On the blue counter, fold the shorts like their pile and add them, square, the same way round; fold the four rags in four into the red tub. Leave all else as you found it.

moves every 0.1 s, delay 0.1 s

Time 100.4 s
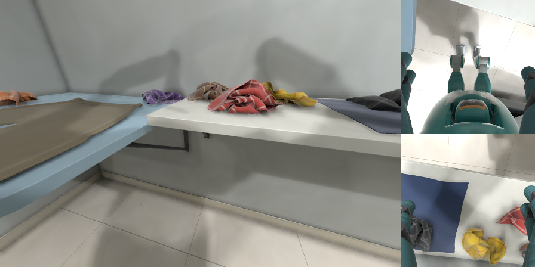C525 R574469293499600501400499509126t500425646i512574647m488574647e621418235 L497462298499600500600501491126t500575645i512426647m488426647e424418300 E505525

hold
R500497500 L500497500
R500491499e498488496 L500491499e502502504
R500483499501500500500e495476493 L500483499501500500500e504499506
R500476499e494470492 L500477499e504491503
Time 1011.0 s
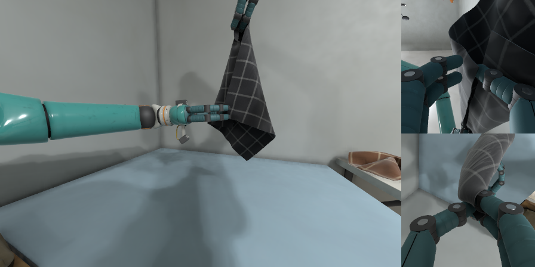C508 R525440346476593529505531405000t500502641i512501646m488506649e588429292 L517498344598495482518500598013t500515645i512486647m488485647e423499290 E495508

hold
Lt500496500i500505500m500506500
Lt500495500i500505500m500506500
Li500505500m500506500
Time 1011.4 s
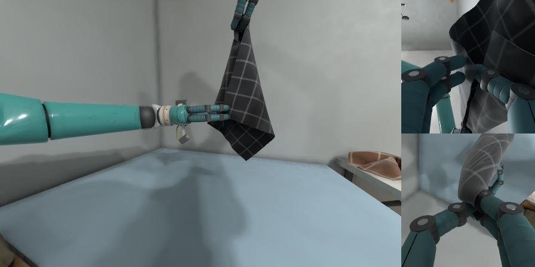C508 R525440346476593529505531405000t500502641i512501646m488506649e588429292 L517498344598495482518500598005t500512645i512490647m488490647e423499290 E495508

Lt500496500i500505500m500506500
Lt500495500i500506499m500506499
Li500506500m500505499
Lt500494499
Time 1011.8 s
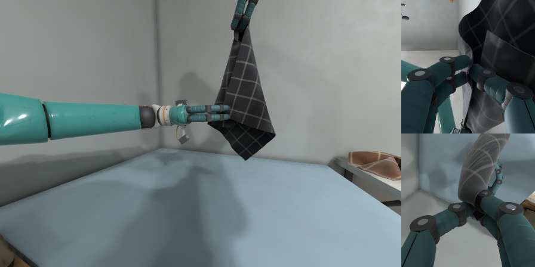C508 R525440346476593529505531405000t500502641i512501646m488506649e588429292 L517498344598495482518500598000t500508646i512495647m488495648e423499290 E495508

Lt500491496i500507497m500508497
Lt500480489i500516491m500517491
Lt500471481i500524486m500525486
Lt500470480i500525485m500526485
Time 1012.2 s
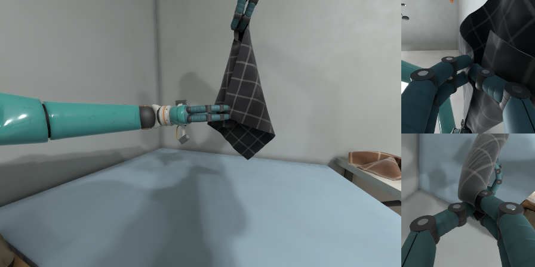C508 R525440346476593529505531405000t500502641i512501646m488506649e588429292 L517498344598495482518500598000t500507646i512496648m488496648e423499290 E495508

Lt500471481i500524486
Lm500524486
hold
hold
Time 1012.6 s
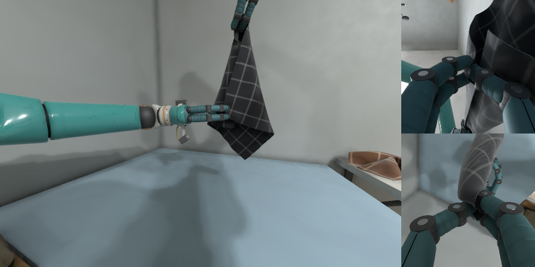C508 R525440346476593529505531405000t500502641i512501646m488506649e588429292 L517498344598495482518500598000t500506645i512497647m488498647e423499290 E495508

hold
hold
hold
hold
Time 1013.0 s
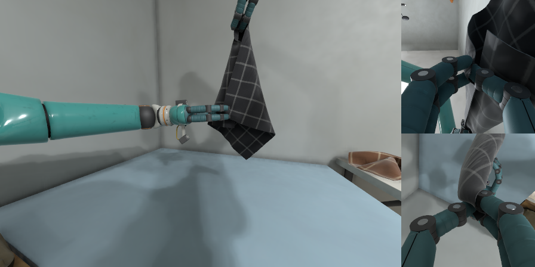C508 R525440346476593529505531405000t500502641i512501646m488506649e588429292 L517498344598495482518500598000t500506645i512497647m488498647e423499290 E495508

hold
hold
hold
hold
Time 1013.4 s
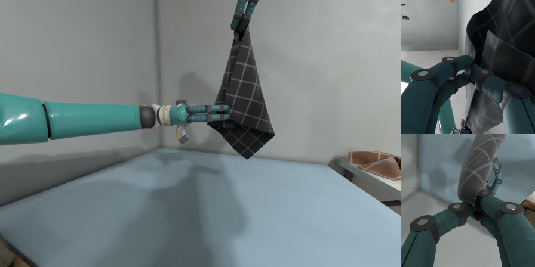C508 R525440346476593529505531405000t500502641i512501646m488506649e588429292 L517498344598495482518500598000t500506645i512497647m488498647e423499290 E495508

hold
hold
hold
hold
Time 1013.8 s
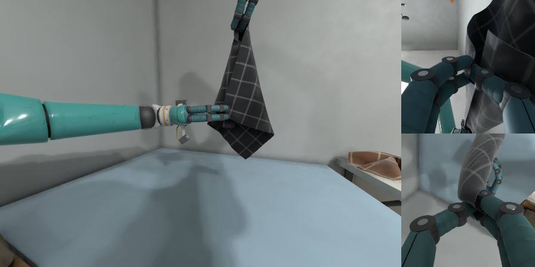C508 R525440346476593529505531405000t500502641i512501646m488506649e588429292 L517498344598495482518500598000t500506645i512497647m488498647e423499290 E495508

hold
hold
hold
hold
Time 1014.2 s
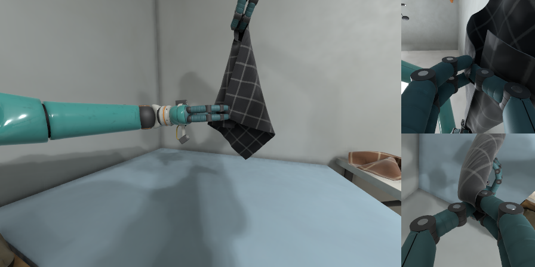C508 R525440346476593529505531405000t500502641i512501646m488506649e588429292 L517498344598495482518500598000t500506645i512497647m488498647e423499290 E495508

hold
hold
hold
hold
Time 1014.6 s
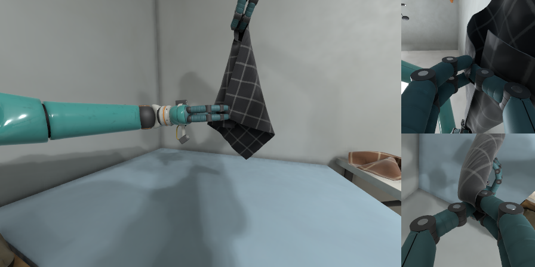C508 R525440346476593529505531405000t500502641i512501646m488506649e588429292 L517498344598495482518500598000t500506645i512497647m488498647e423499290 E495508

hold
R500500500500504500500 L499499500500499502500
R501501500499508501500 L497498500501498503500
R502501500498512502500 L494497500501497505500
R503502501498515503500 L493496501501496507500
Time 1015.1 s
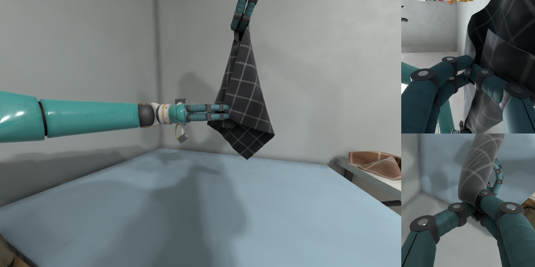C508 R526440346477593530499530405000t500502641i512501646m488506649e588428292 L517498344599498484516500599000t500506645i512497647m488498647e421498290 E495508

R503502501498516503500e502496497 L492495501501496508500
R503502501498516503500 L492495501501496509500
R502501500498517504500 L492495500501496508500
R502502500497517504500 L492496500501496508500
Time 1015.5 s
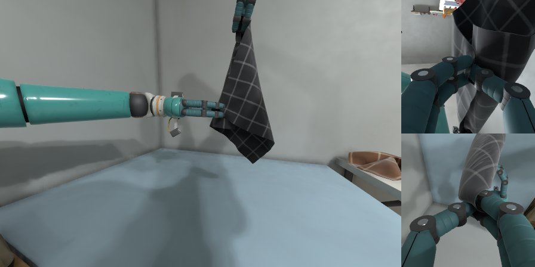C508 R527441346480593532475526407000t500502641i512501647m488505649e589428291 L513496345599510490510500599000t500506645i512497647m488498647e414492289 E495508

R503502501497516503500 L492496501501496508500
R503502501498516503500 L492496501501497509500
R502502501498517504500 L492497500501497509500
R503502501497516504500 L491496500501497508500
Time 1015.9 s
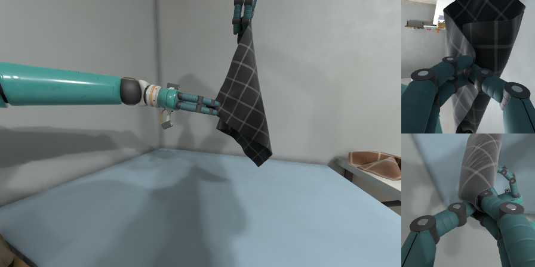C508 R528442347483593533451521415000t500502641i512501647m488505649e589428290 L510495345597522496504499600000t500505645i512497647m488498647e408485288 E495508

R503503501497516503500 L491496500501497508500
R503505501498516503500e501497498 L492496500502497509500
R503507501498516504500 L492497500502497509500
R503507501498516504500 L492497500501497509500
